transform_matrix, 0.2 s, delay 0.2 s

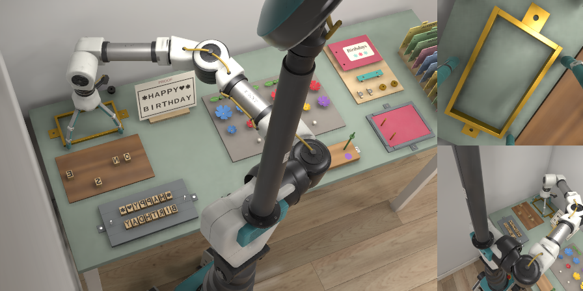R 637 98 20, 0 0 -100, -97 26 0, 175, tips 0 -97 200, 84 48 200, -83 48 200. Base. Camera -262 499 1572, 34 -39 -86, -61 -79 11
matrix: -0.258 -0.966 0.001 0.637 -0.966 0.258 0.001 0.098 -0.001 -0.001 -1.000 0.020; gripper: 0.175; thumb: 0.000 -0.097 0.200; index: 0.084 0.048 0.200; middle: -0.083 0.048 0.200
base: 0.000 0.000 0.000

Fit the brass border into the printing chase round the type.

matrix: -0.257 -0.966 0.001 0.637 -0.966 0.257 0.001 0.097 -0.001 -0.001 -1.000 0.013; thumb: 0.000 -0.094 0.200; index: 0.081 0.047 0.200; middle: -0.081 0.047 0.200
